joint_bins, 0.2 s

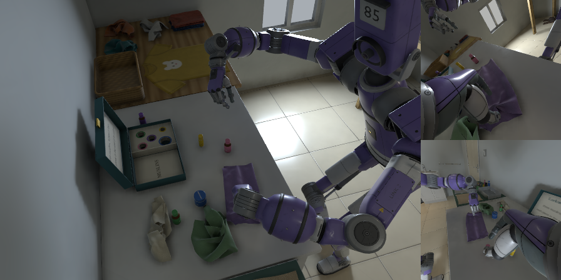R joints 87 68 -44 92 118 -80 -15, 472 -264 202, -35 36 -87, 71 71 0, 11, tips 15 29 124, 15 65 125, 7 44 74, -10 40 66. L joints 88 33 -58 80 94 -80 -65, 527 91 38, 0 0 -100, 19 98 0, 28, tips 15 -17 124, 15 -76 125, 6 -44 74, -10 -40 66. Torso joints 370. Base. Camera 745 625 971, -14 -68 -72, -97 26 -5

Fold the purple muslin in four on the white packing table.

128 128 128 128 128 128 128 26 128 128 128 128 128 128 128 128 128 128 128 128 126 127 129 126 129 129 126 73 128 128 128 128 128 128 128 128 128 128 128 128 128 128 128 128
